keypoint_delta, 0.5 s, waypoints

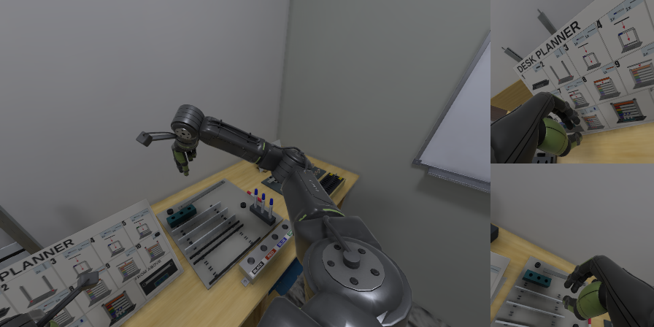R -206 332 492, 0 100 1, -54 -1 84, 10, tips 15 34 124, 24 59 126, 6 59 126, -10 40 66, -21 39 59. L -403 518 116, -1 100 -1, 91 0 -42, 11, tips 15 -34 124, 24 -60 125, 6 -59 125, -10 -40 66, -21 -39 60. Base. Head -52 32. Camera 675, 0 53 85, 100 0 0

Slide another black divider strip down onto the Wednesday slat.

R495500499499500503503500496t499500500m500500500r500501500l500500500 L496501499497501502505501498t500500500i501500500m500501499r500500500l500500500 B499448424
